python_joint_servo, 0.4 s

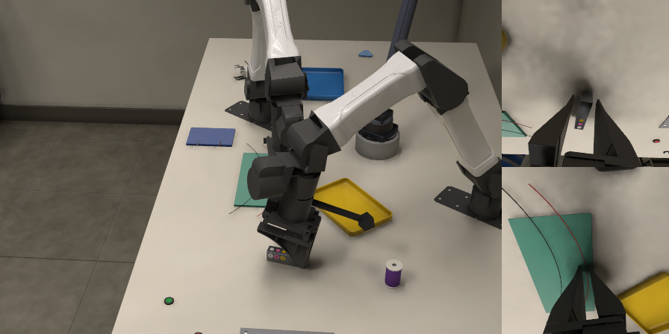R joints 50 11 116 52 90 6, 224 -99 18, 1 0 -100, -69 72 0, 14. L joints 28 31 86 53 83 -39, 426 116 21, 9 -18 -98, 92 38 1, 38. Camera 1266 739 941, -61 -55 -56, -66 75 -2
right.servo_j([0.870, 0.195, 2.031, 0.912, 1.574, 0.108])
right.gripper.move(0.014)
left.servo_j([0.483, 0.549, 1.503, 0.924, 1.453, -0.685])
left.gripper.move(0.038)

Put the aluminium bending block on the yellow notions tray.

right.servo_j([0.869, 0.195, 2.031, 0.912, 1.572, 0.107])
left.servo_j([0.483, 0.549, 1.521, 0.899, 1.453, -0.685])
